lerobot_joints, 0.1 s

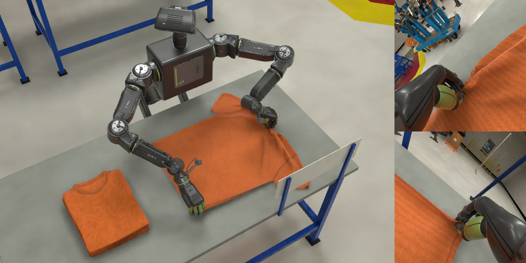R joints 81 48 -96 82 47 -37 53, 651 -268 33, 21 2 -98, 97 9 21, 0, tips 16 44 122, 20 57 126, 4 56 125, -12 51 122, -28 53 109. L joints 93 45 -112 118 -118 105 -31, 419 274 29, 1 3 -100, -26 -96 -3, 1, tips 16 -44 122, 21 -59 125, 4 -60 125, -13 -57 122, -28 -59 109. Torso joints 354. Base. Camera 1496 -744 1721, -56 31 -77, 50 86 -1
{"right_j1.pos": 80.7, "right_j2.pos": 48.2, "right_j3.pos": -96.1, "right_j4.pos": 82.3, "right_j5.pos": 46.9, "right_j6.pos": -37.3, "right_j7.pos": 52.7, "right_grip.pos": 0, "right_thumb_x.pos": 16.5, "right_thumb_y.pos": 43.8, "right_thumb_z.pos": 122.2, "right_index_x.pos": 20.5, "right_index_y.pos": 57.3, "right_index_z.pos": 125.7, "right_middle_x.pos": 4.3, "right_middle_y.pos": 55.8, "right_middle_z.pos": 125.0, "right_ring_x.pos": -12.5, "right_ring_y.pos": 51.1, "right_ring_z.pos": 121.8, "right_little_x.pos": -27.7, "right_little_y.pos": 52.9, "right_little_z.pos": 109.5, "left_j1.pos": 93.1, "left_j2.pos": 45.2, "left_j3.pos": -112.1, "left_j4.pos": 118.1, "left_j5.pos": -117.6, "left_j6.pos": 105.0, "left_j7.pos": -30.8, "left_grip.pos": 1, "left_thumb_x.pos": 16.1, "left_thumb_y.pos": -43.9, "left_thumb_z.pos": 121.6, "left_index_x.pos": 20.8, "left_index_y.pos": -59.3, "left_index_z.pos": 124.6, "left_middle_x.pos": 3.7, "left_middle_y.pos": -60.2, "left_middle_z.pos": 124.5, "left_ring_x.pos": -12.5, "left_ring_y.pos": -57.1, "left_ring_z.pos": 121.9, "left_little_x.pos": -27.8, "left_little_y.pos": -58.6, "left_little_z.pos": 109.4, "t1.pos": 354.4, "forward.pos": 0.0, "left.pos": 0.0, "turn_left.pos": 0.0}

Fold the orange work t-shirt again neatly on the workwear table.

{"right_j1.pos": 81.0, "right_j2.pos": 48.3, "right_j3.pos": -96.1, "right_j4.pos": 82.5, "right_j5.pos": 47.2, "right_j6.pos": -37.5, "right_j7.pos": 52.5, "right_grip.pos": 0, "right_thumb_x.pos": 17.6, "right_thumb_y.pos": 59.5, "right_thumb_z.pos": 115.0, "right_index_x.pos": 19.9, "right_index_y.pos": 44.2, "right_index_z.pos": 120.6, "right_middle_x.pos": 4.0, "right_middle_y.pos": 51.2, "right_middle_z.pos": 122.8, "right_ring_x.pos": -12.5, "right_ring_y.pos": 51.8, "right_ring_z.pos": 121.8, "right_little_x.pos": -27.5, "right_little_y.pos": 53.6, "right_little_z.pos": 109.5, "left_j1.pos": 97.6, "left_j2.pos": 42.4, "left_j3.pos": -115.7, "left_j4.pos": 118.6, "left_j5.pos": -115.3, "left_j6.pos": 106.5, "left_j7.pos": -28.6, "left_grip.pos": 0, "left_thumb_x.pos": 16.9, "left_thumb_y.pos": -51.2, "left_thumb_z.pos": 118.7, "left_index_x.pos": 20.5, "left_index_y.pos": -52.5, "left_index_z.pos": 122.5, "left_middle_x.pos": 3.9, "left_middle_y.pos": -57.9, "left_middle_z.pos": 123.6, "left_ring_x.pos": -12.5, "left_ring_y.pos": -56.9, "left_ring_z.pos": 121.8, "left_little_x.pos": -27.7, "left_little_y.pos": -58.6, "left_little_z.pos": 109.4, "t1.pos": 352.1, "forward.pos": 0.1, "left.pos": 0.0, "turn_left.pos": 0.0}
